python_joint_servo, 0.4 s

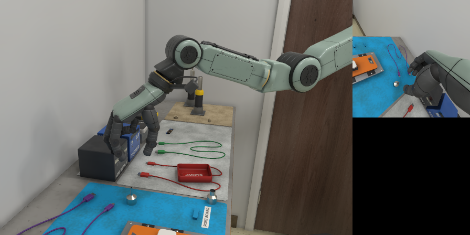R joints -40 61 46 -2 -70 3, 706 547 144, -1 -1 -100, 79 61 -2, 43, tips 20 25 148, 31 87 150, 8 87 150, -14 48 79. Torso joints 571. Camera 408 1090 461, 32 -88 -35, -94 -35 4
arm.servo_j([-0.702, 1.057, 0.797, -0.036, -1.224, 0.050])
arm.gripper.move(0.043)
arm.move_thumb(0.020, 0.025, 0.148)
arm.move_index(0.031, 0.087, 0.150)
arm.move_middle(0.008, 0.087, 0.150)
arm.move_ring(-0.014, 0.048, 0.079)
torso.move(0.571)

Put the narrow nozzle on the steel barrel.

arm.servo_j([-0.710, 1.069, 0.764, -0.043, -1.193, 0.063])
arm.move_thumb(0.019, 0.025, 0.148)
arm.move_ring(-0.013, 0.049, 0.079)
